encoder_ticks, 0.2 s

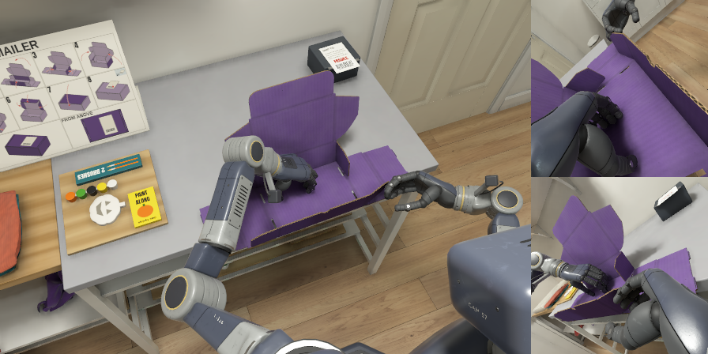R joints 95 6 -63 98 87 -87 5, 417 -171 855, -2 98 -18, 100 2 0, 30, tips 15 24 124, 21 69 125, 4 69 126, -13 70 122, -27 72 109. L joints 22 63 -63 67 84 -79 -55, 538 34 817, 1 0 -100, -2 100 0, 59, tips 15 -11 124, 21 -85 125, 4 -84 125, -13 -84 122, -28 -86 109. Torso joints 478. Base. Camera 36 271 1715, 53 -17 -83, -34 -94 -2
3129,2115,1335,3169,3033,1057,2109,30,15,24,124,21,69,125,4,69,126,-13,70,122,-27,72,109,2300,2764,1334,2808,3000,1151,1423,59,15,-11,124,21,-85,125,4,-84,125,-13,-84,122,-28,-86,109,478,0,0,2048

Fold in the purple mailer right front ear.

2998,2163,1365,3139,3051,1161,2123,30,15,24,124,21,69,125,4,69,126,-13,70,122,-27,72,109,2300,2753,1328,2799,2996,1157,1414,44,16,-14,124,21,-84,125,4,-84,125,-13,-84,122,-28,-86,109,477,0,0,2048
